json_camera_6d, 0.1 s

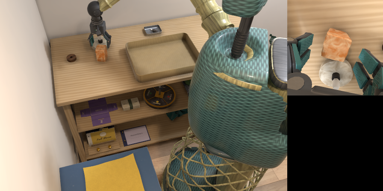R -259 -313 1716, 1 66 75, -99 -10 10, 90. Base. Camera 1201, 0 -66 -75
{"arm": {"position": [-0.259, -0.313, 1.716], "rotation": [-0.136, 0.741, -0.658, -0.991, -0.097, 0.096], "gripper": 0.090}, "base": [0.000, 0.000, 0.000]}

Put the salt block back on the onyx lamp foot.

{"arm": {"position": [-0.259, -0.311, 1.718], "rotation": [-0.138, 0.740, -0.658, -0.990, -0.099, 0.097], "gripper": 0.090}, "base": [0.000, 0.000, 0.000]}
